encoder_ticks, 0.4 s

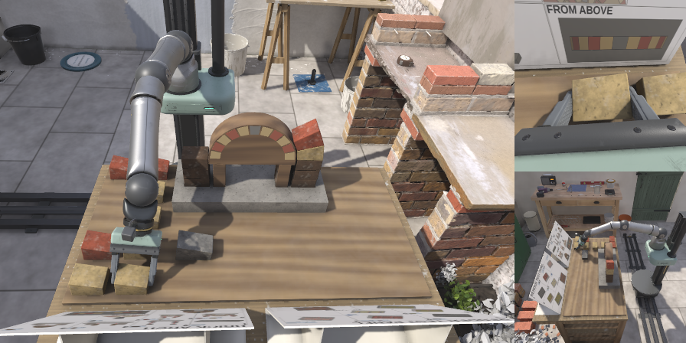R joints 5 72 14 38 -30 36 12, 894 -41 41, 58 -12 -80, -1 -99 14, 75. Torso joints 497. Base. Camera 1344 181 858, -71 9 -70, 6 100 7
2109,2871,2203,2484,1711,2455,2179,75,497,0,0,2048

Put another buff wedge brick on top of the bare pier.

2114,2835,2208,2500,1717,2476,2171,65,497,0,0,2048
